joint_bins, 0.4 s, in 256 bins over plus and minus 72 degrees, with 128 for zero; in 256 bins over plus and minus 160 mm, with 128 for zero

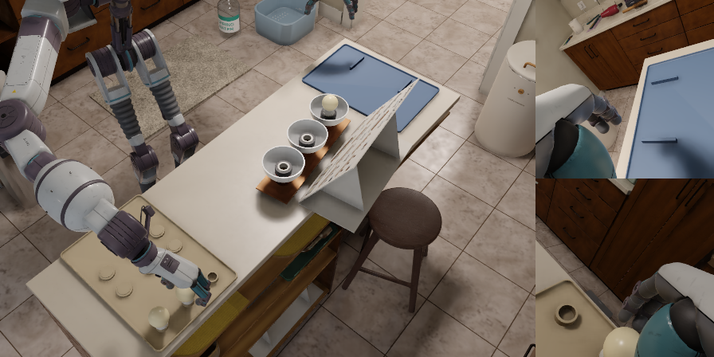R joints 95 42 -74 57 90 -52 -21, 946 -354 70, -1 1 -100, 86 50 0, 67, tips 21 14 153, 34 102 155, 9 102 154. L joints 119 119 -95 137 55 -77 66, 382 613 195, 0 0 -100, -71 -71 0, 119, tips 22 22 148, 30 -138 149, 6 -138 150. Torso joints 491. Camera 1557 -551 1267, -50 38 -78, 60 80 0

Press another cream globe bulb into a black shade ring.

128 128 128 128 128 128 128 96 128 139 128 128 118 128 128 118 128 128 128 128 128 128 128 128 255 128 128 128 128 128 128 128 128 128 128
